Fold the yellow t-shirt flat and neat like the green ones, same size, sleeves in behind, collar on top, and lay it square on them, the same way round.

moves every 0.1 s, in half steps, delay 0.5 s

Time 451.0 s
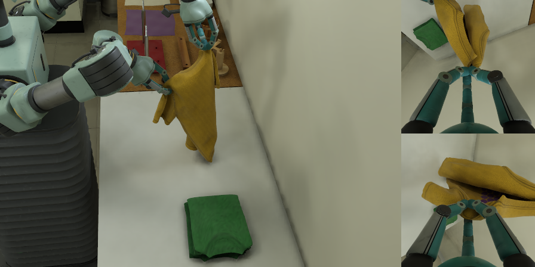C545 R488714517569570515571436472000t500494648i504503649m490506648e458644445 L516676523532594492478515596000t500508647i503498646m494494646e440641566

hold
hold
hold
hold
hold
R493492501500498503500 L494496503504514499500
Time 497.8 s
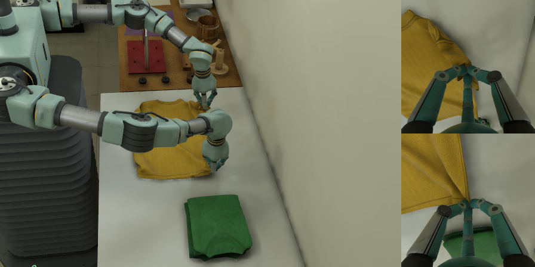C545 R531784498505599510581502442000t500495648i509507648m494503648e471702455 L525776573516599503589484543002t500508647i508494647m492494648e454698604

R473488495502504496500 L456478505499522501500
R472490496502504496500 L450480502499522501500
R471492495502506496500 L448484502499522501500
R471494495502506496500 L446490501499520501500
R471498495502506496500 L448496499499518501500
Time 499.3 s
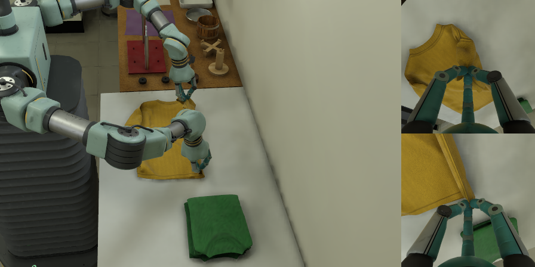C545 R516782495517598511575495434000t500495648i509507648m494503648e465698436 L501771574516599494599484503002t500508647i507494647m491495648e445691627

R486512499502504496500 L475528496500508500500
R489508500502504496500 L478524496501506499500
R490508501 L479524498501506499500
R487508501501504499500 L479524498501506499500
R490508501500504497500 L482522498500506500500
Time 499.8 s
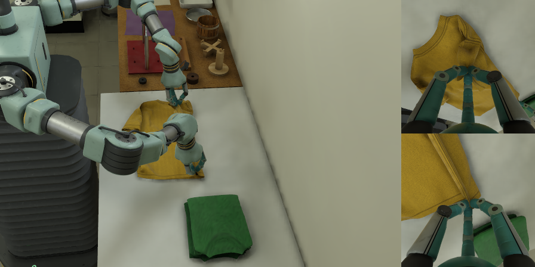C545 R513785495521597512572493431000t500495648i509507648m494503648e464700434 L494777573516598493598483493002t500508647i507494647m491495648e444694629

R492506500 L483520496500506500500
R493506501500502497500 L485518498
R493504501 L487514498501504499500
R494502500501502499500 L490508498
L494502500
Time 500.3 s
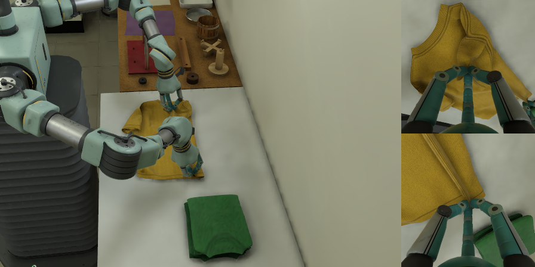C545 R510788495523597512570492429000t500495648i509507648m494503648e463702432 L490784572516598493598483488002t500508647i507494647m491495648e444697630

R497498500
hold
hold
hold
hold
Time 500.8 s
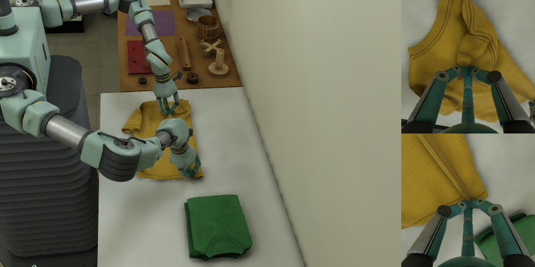C545 R509789495525596512569492428000t500495648i509507648m494503648e462703432 L488788572516598493597483485002t500507647i507494647m491495648e444699630

R500498500
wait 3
L506488500500498500500
R499496501 L511478500499494499500
L517468501499490499500
L518466502499486499500
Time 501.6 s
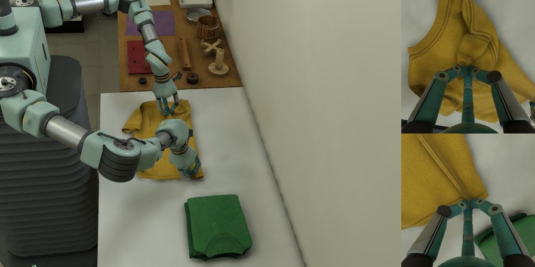C545 R510789495525596513569492428000t500495648i509507648m494503648e463703432 L488788572516598493597483485002t500507647i507494647m491495648e443699630

R499496501 L524462502499486499500
R501496501 L528460501499484499500
R501494501 L531460501499484499500
L532460503499482499500
R499494501 L539462504500482497500
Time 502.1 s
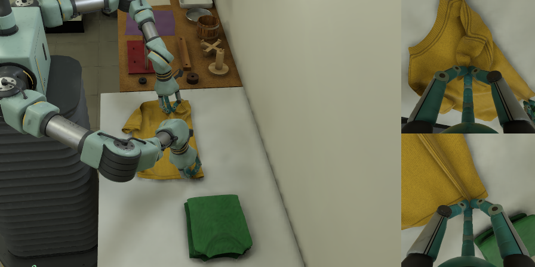C545 R510789495525596513569492428000t500495648i509507648m494503648e463703432 L490783572517598493598482490002t500508647i507494647m491495648e444697629

L542466505500480497500
R499494501 L546472506499480496500
R501496501 L551478508499478493500
R501494501 L555484509499478493500
L558490509499476493500
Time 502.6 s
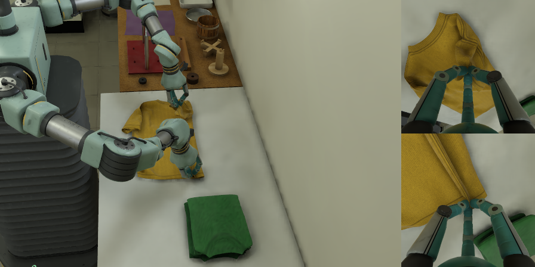C545 R510789495525596513568492428000t500495648i509507648m494503648e463703432 L498775573519598495598481503002t500508647i507494647m492495648e445693627

R499494501 L556498511499476493500
L556504511500478492500
R501494501 L555510512500480492500
L553512511499482490500
L551516511499482490500
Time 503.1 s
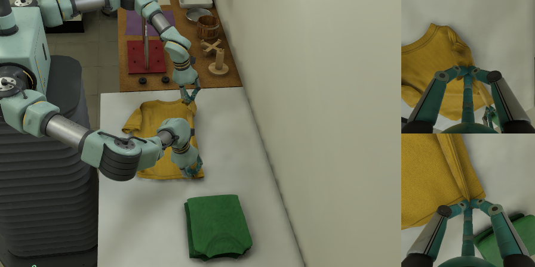C545 R511788495525596513568492428000t500495648i509507648m494503648e463703432 L511771574523597498595478520002t500508647i507494647m492495648e448692622

R499496501 L548520510500484489500
L544522509500486489500
R500494500 L539524510500488489500
L535522509499488490500
R500494500 L532520511500488492500
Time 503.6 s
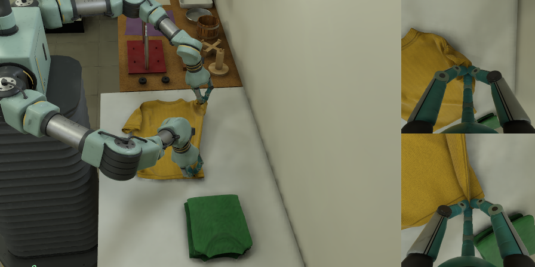C545 R512788495525596513569492428000t500495648i509507648m494503648e463702433 L524774577529596501590472535002t500507647i507494647m492494648e451697615

R499496501 L528518510500490492500
L524516508500492492500
L513510505500494494500
L504502502
hold
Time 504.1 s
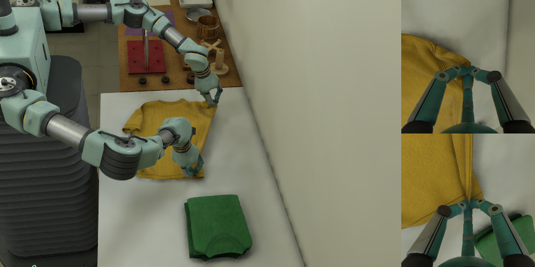C545 R512787495525596513569492428000t500495648i509507648m494503648e463702433 L534779578536593504583466544002t500507647i507495647m492494648e453704609

hold
hold
hold
L490494501501502501500
L485492498501506504500
